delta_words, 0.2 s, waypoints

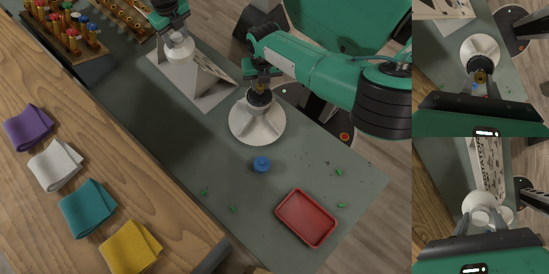R -170 713 635, 1 100 0, 78 -1 63, 51. L 81 809 509, 1 100 0, 100 -1 6, 28. Camera 1076, -10 92 39, 99 11 0

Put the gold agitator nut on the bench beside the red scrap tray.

R right 0 tipaway 0 close 10 L up 23 near 1 tipaway 0 close 28
